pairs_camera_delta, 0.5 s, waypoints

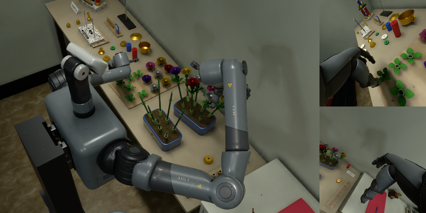R 232 -29 1307, -1 65 76, 83 -42 37, 96, tips 17 -13 122, 29 106 124, 6 107 125, -18 107 121. L -234 -184 2116, -2 65 76, 49 67 -57, 33, tips 17 -12 124, 27 -80 125, 6 -44 75, -13 -40 67. Base. Camera 2333, 1 -65 -76

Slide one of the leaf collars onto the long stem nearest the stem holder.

R: position x=+0 y=+0 z=+0 | L: position x=+4 y=+44 z=+47 rotation rx=-0.1 ry=-0.8 rz=-0.4 grip=+1 thumb thumb_x=+0 thumb_y=+0 thumb_z=+0 index index_x=+0 index_y=+0 index_z=+0 middle middle_x=+0 middle_y=+0 middle_z=-1 ring ring_x=+0 ring_y=+1 ring_z=+0
